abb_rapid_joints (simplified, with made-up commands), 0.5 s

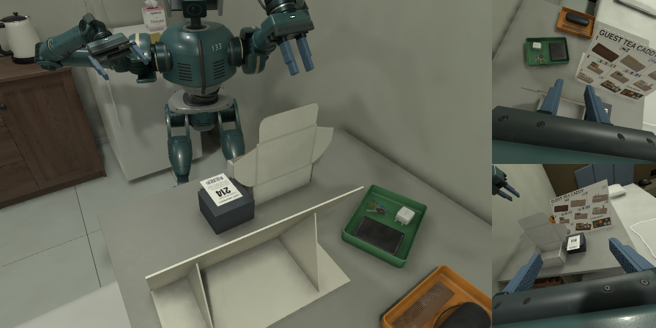R joints 73 97 -30 142 -86 47 40, 375 -233 334, 84 46 -29, 44 -89 -13, 110. L joints 134 13 -112 48 -82 86 52, 637 188 400, 58 22 -78, 39 -92 3, 36. Torso joints 246. Base. Camera 1313 -90 681, -77 17 -62, 21 98 0
T_ROB_R: MoveAbsJ [72.6,97.3,-29.5,142.0,-86.1,46.9,39.9], v10, fine, tool0;
T_ROB_R: g_MoveTo 110.0;
T_ROB_L: MoveAbsJ [133.5,13.2,-112.3,48.0,-81.7,86.3,52.1], v10, fine, tool0;
T_ROB_L: g_MoveTo 35.8;
Set_torso [245.5];
Set_base [0.0,0.0,0.0];

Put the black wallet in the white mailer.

T_ROB_R: MoveAbsJ [72.6,97.4,-29.5,142.0,-86.0,46.8,39.8], v150, fine, tool0;
T_ROB_L: MoveAbsJ [133.6,13.3,-112.3,48.2,-81.7,86.2,52.2], v400, fine, tool0;
Set_base [51.1,25.8,-14.1];
